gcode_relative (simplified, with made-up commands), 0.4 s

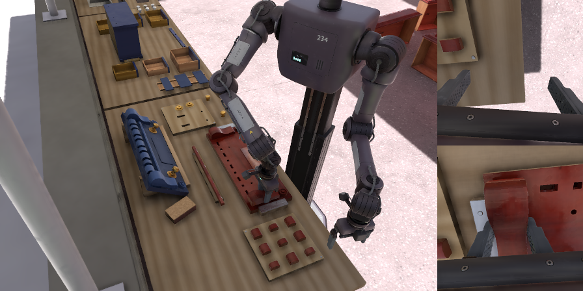R 388 33 55, 0 0 -100, -50 -87 0, 43. L 416 380 98, 0 0 -100, -77 64 0, 110. Base. Camera 1194 425 1137, -58 -45 -68, -62 79 1

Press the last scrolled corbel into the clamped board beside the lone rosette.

T1 G91 G1 X-0.4 Y-0.4 Z-12.4 A0.0 B0.0 C0.0 S33.5
